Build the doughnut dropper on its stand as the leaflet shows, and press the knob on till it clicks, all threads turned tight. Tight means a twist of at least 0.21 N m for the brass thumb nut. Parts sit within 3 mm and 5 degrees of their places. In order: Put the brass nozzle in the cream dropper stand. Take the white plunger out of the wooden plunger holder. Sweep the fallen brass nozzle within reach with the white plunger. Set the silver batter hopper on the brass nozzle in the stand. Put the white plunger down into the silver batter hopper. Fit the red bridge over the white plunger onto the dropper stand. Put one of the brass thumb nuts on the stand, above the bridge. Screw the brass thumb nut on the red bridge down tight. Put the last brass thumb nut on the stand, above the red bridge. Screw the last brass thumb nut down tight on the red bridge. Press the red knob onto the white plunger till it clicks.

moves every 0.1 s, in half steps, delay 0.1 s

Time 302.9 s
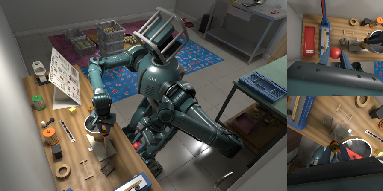C542 R470692386500600500407500537028e451644458 L508673355454587481463500593032e602655352

R500500500502616500500
R500500500500616502500
R500500500500600502500
R500500500502582502500
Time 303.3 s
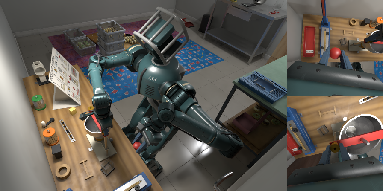C542 R470692386500600500465500594028e451642459 L508673355454587481463500593032e602655352

R500500500502556500500
R500500500502534500500
R500500500500518500500
hold
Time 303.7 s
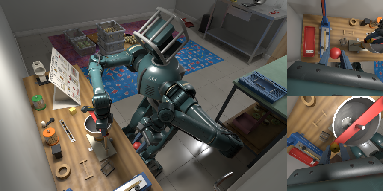C542 R470692386501600501500499600028e452641459 L508673355454587481463500593032e602655352

hold
R500500500500516500500
R500500500500528500500
R500500500500522500500
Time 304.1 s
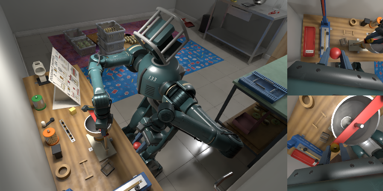C542 R470692386501600500507500600028e452641459 L508673355454587481463500593032e602655352

hold
R500500500
hold
R500500500500504500519
hold
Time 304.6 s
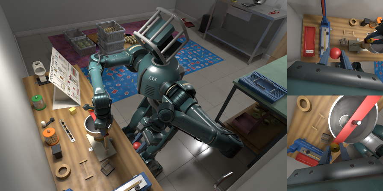C542 R470692386501600500513500599028e452641459 L508673355454587481463500593032e602655352

hold
hold
hold
hold
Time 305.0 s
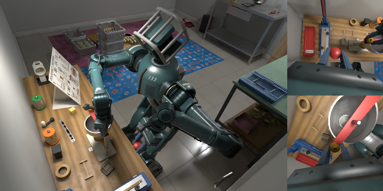C542 R470692386501600500514500599037e452641459 L508673355454587481463500593032e602655352

hold
hold
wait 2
R500498500500454500500
R500498500500408500500
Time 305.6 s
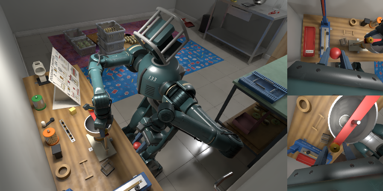C542 R470692386501600500511500599047e452641459 L508673355454587481463500593032e602655352

R500498500500390500500
R500494500500394500500 L498500502
R499478504500432500500 L489502514
R496460511498474502500 L473504530
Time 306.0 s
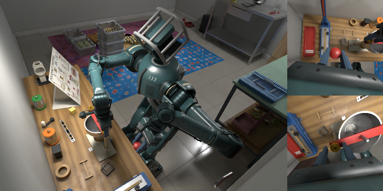C542 R470691386500600501441500581047e452642459 L508673356454587481463500593032e602654351

R486448531495494505500 L459504549
R476444556493498507500 L445506564
R466452576492498510500 L439508573
R460462587490498510500 L435510576e417426492
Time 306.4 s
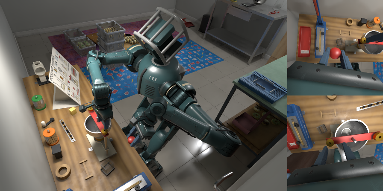C542 R467680394496600497436500577047e444635469 L499675367454587481463500593032e590643348

R455478592488498512500 L433508576e408426499
R451490593488496512500 L433508576e402430507
R451498593490496512500 L435508574e397440514
R453498593490498512500 L437508573500500502500e396446522
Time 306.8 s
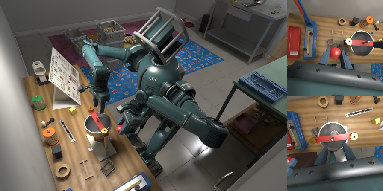C542 R457676413487598488434501575047e433633491 L485677383454587481463500593032e569628349

R453498593489498514500 L437508575
R451496593488496512500 L437508573
R451496593490496512500 L438508571
R452498591490496512500 L445508564
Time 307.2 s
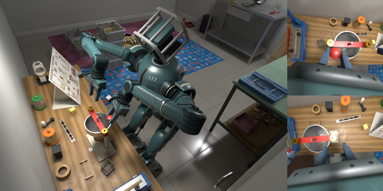C542 R447676433479595479432501574047e428635516 L472679399454587482463500593032e547620356

R452498591491496514500 L459506549e438480536
R453498593491496514500 L474504532
R452496591488498512500 L487500515
R453496593488498512500 L495500505
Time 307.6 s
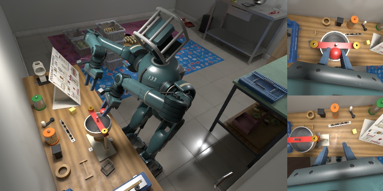C542 R438675450471591472430500572047e430640535 L464680408454587482463500593032e538617361

R454498588490498512500
R459498581492496512500
R467498563494498509500
R478498543495500507500
